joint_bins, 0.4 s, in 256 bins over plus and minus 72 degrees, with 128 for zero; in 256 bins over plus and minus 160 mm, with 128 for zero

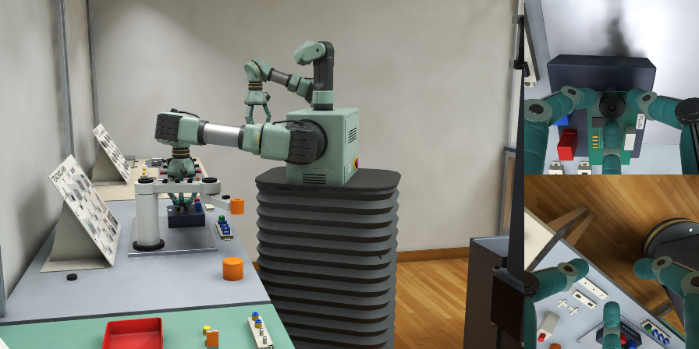R joints 138 68 -117 82 -131 142 3, 422 -519 298, 0 1 -100, -69 72 1, 49, tips 0 -33 147, 28 16 146, -28 16 147. L joints 97 11 -100 86 -113 98 106, 512 1 89, 0 0 -100, 48 88 0, 33, tips 0 25 146, 21 -12 147, -21 -12 146. Torso joints 333. Base. Camera -338 1688 522, 31 -93 -18, -95 -31 -1

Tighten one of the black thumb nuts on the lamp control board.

128 128 128 128 128 128 128 88 128 128 128 128 128 128 128 128 128 126 129 130 129 126 130 151 32 128 123 128 122 131 128 132 130 128 128 128 128 128
